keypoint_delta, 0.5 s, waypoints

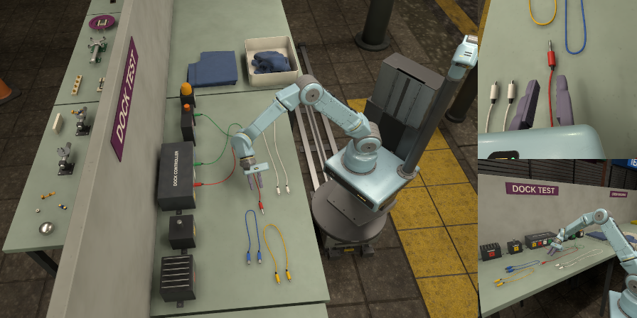R 2 1237 865, 20 59 -78, -97 0 -24, 26. Base. Camera 1297, -4 77 63, 100 5 0

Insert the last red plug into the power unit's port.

R517547468500499501500500501
